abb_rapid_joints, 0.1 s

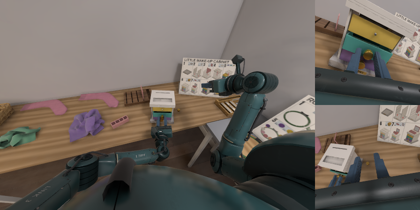R joints 20 12 30 133 31 -103 165, 464 -364 306, 84 7 -54, 8 -100 0, 29. L joints 44 -5 -103 67 -50 -70 -56, 493 -152 82, 95 -30 0, -29 -94 19, 29. Torso joints 455. Base. Head -15 44. Camera 109 -21 587, 69 -19 -69, -26 -97 0
T_ROB_R: MoveAbsJ [20.3,11.7,30.0,132.5,30.7,-102.8,165.3], vmax, fine, tool0;
T_ROB_R: g_MoveTo 29.1;
T_ROB_L: MoveAbsJ [43.9,-5.0,-103.0,66.8,-50.5,-69.9,-55.7], vmax, fine, tool0;
T_ROB_L: g_MoveTo 29.1;
Set_torso [455.0];
Set_base [0.0,0.0,0.0];
Set_head [-14.9,44.0];

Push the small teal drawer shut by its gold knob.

T_ROB_L: MoveAbsJ [40.4,-4.2,-97.9,66.8,-55.6,-66.6,-30.6], vmax, fine, tool0;
Set_base [0.0,0.1,0.0];
Set_head [-14.8,44.0];
